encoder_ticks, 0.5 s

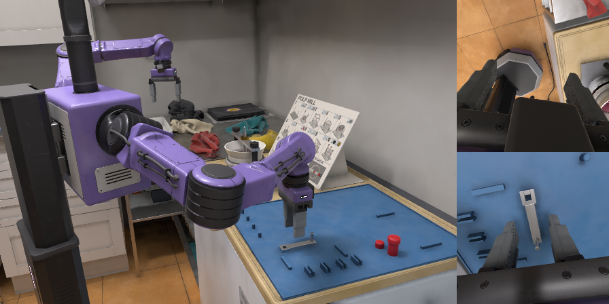R joints 152 98 21 119 47 104 -167, 394 -414 68, 1 1 -100, 35 94 1, 42. L joints 158 60 32 99 82 112 -148, 469 381 291, 0 0 -100, 71 -70 0, 94. Torso joints 688. Base. Camera -233 -1010 567, 55 77 -32, 80 -60 -5
3774,3168,2285,3402,2583,3236,149,42,3844,2732,2407,3177,2979,3318,366,94,688,0,0,2048

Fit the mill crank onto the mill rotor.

3774,3168,2274,3399,2581,3226,152,42,3844,2732,2407,3178,2979,3317,367,94,688,0,0,2048
